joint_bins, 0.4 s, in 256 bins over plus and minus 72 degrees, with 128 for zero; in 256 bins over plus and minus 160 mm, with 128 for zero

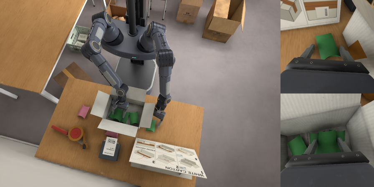R joints -17 76 18 69 89 -46 92, 643 61 46, 57 -6 -82, -11 -99 0, 70. L joints 9 61 -25 88 121 34 32, 645 314 18, 74 -21 -64, -27 -96 0, 86. Torso joints 504. Base. Camera 868 289 1226, -33 -9 -94, -24 97 -1

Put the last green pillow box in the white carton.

128 128 128 128 128 128 128 163 128 128 128 128 127 128 129 186 128 128 128 128
